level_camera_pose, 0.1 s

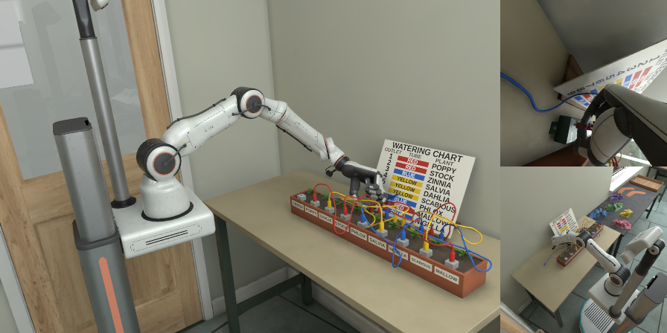R 387 703 1420, 1 70 -71, 100 0 1, 0, tips 26 51 155, 26 78 157, 10 64 89, -14 61 79, -31 59 72. Base. Camera 1558, -3 33 94, 100 10 0
R597676605501570429600500501000t500500500i500500500m500500500r500500500l500500500 B500500500

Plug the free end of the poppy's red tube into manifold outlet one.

R597677606t502511495i502490494r499500500l501500500
